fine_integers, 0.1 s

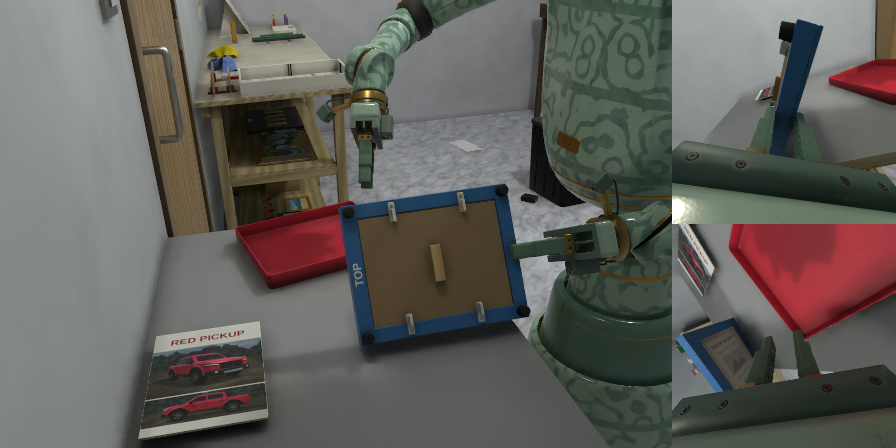R 466 -110 123, 23 57 -79, -30 -73 -62, 24. L 329 169 96, 100 -5 0, -4 -86 -51, 23. Base. Camera 716 830 506, -18 -88 -43, -97 23 -6
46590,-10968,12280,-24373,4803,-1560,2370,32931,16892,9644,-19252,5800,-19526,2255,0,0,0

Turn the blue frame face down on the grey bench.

46530,-10979,12264,-24369,4800,-1559,2370,32100,15026,8284,-16830,8139,-17824,0,-2,2,0
